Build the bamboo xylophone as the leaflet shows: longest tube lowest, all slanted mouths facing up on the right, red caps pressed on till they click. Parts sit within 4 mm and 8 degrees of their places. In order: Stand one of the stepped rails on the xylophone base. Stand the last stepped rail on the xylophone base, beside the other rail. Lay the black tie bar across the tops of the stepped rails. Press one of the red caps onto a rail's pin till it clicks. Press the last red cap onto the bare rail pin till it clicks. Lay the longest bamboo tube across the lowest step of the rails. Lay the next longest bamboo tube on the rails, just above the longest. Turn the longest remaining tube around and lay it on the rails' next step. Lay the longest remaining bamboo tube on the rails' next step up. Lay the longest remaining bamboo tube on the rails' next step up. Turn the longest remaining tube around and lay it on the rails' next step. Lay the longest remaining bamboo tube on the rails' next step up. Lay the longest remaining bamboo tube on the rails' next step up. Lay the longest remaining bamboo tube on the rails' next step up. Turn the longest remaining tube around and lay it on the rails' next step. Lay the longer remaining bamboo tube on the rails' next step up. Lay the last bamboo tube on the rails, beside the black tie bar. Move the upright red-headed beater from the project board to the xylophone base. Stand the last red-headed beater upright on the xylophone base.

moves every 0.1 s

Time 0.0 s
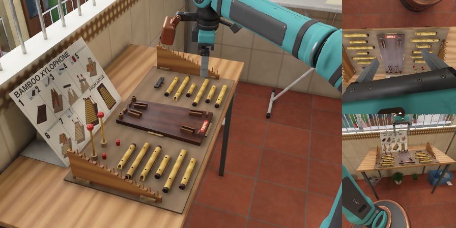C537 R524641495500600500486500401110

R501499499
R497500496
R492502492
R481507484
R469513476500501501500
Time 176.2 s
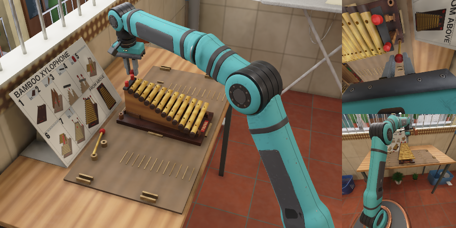C537 R461679549507600505406505534020

R501499499500500500509
hold
hold
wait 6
R501494499
R501486499
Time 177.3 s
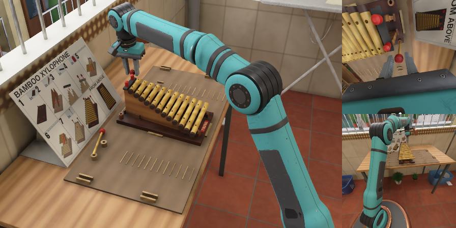C537 R461679549507600505406505534029

R499475495
R497465489
R494466483500498500500
R492475479501494500500
R490486478502486500500
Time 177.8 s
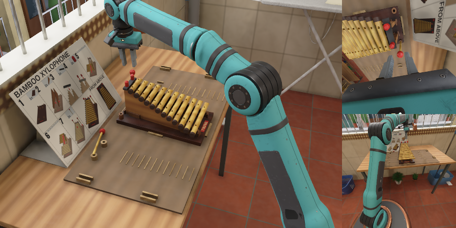C537 R459667545507600505405505532029

R489493477504477500500
R489497477505467500500
R488499476507457501500
R488499477507450503500
R487500476507447504500
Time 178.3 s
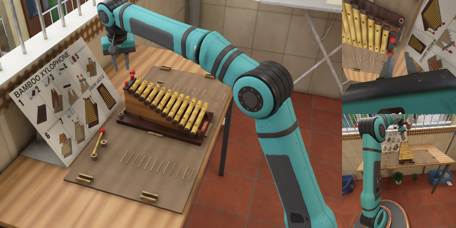C537 R452666533500599516403504475029

R487500476507446506500
R486500475506446507500
R485499473505446508500
R485499472503446508500
R486500471502445509500
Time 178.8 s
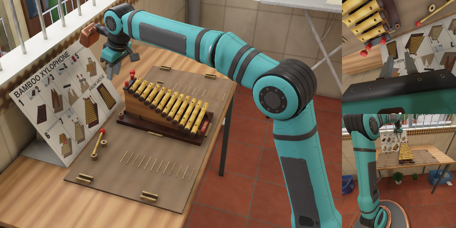C537 R446666523478596516451503413029

R487500471500445510500
R488500470498446510500
R489501470497446509500
R489504470495446508493
R491506470494445507500
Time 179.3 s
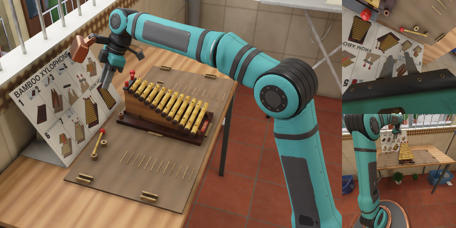C537 R439668508462591483545502411029

R493509471492445506500
R495511473492446504500
R497514476492451502500
R497517480492458501500
R498520484493468500500
